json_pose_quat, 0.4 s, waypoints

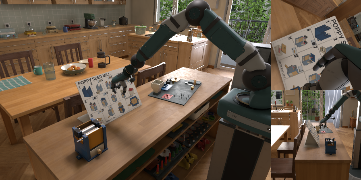R 215 -631 1001, -18 -11 -98, 48 -88 2, 21, tips 15 22 125, 15 72 126, 6 43 74. Base. Camera 876 128 1474, -66 -63 -42, -69 72 1
{"arm": {"position": [0.215, -0.631, 1.001], "rotation": [0.033, 0.964, 0.246, -0.100], "gripper": 0.021, "thumb": [0.015, 0.022, 0.125], "index": [0.015, 0.072, 0.126], "middle": [0.006, 0.043, 0.074]}, "base": [0.000, 0.000, 0.000]}

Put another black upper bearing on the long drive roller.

{"arm": {"position": [0.089, -0.659, 1.002], "rotation": [-0.016, 0.998, 0.045, -0.026], "middle": [0.006, 0.044, 0.074]}}
